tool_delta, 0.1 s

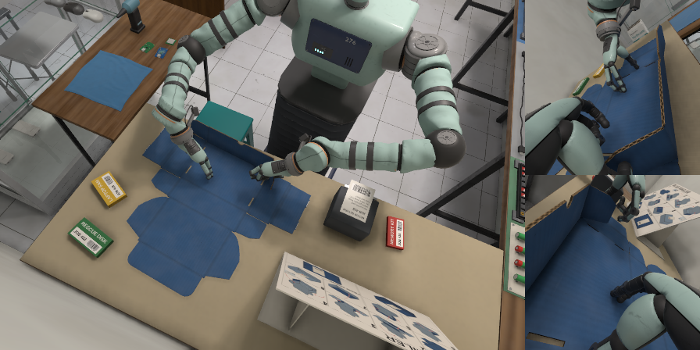R -114 891 496, 4 100 2, 64 -1 -77, 75, tips 12 -3 105, 18 84 106, 4 84 104. L 81 853 441, -15 99 6, 97 14 18, 32, tips 13 -9 92, 13 -69 92, 5 -36 62. Base. Camera 905, 8 88 47, 100 -9 0

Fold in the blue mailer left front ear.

R499498509502501500503t501499500i500500500m499502501 L517474502499502514499t500500500i500500500m500500499 B500500500
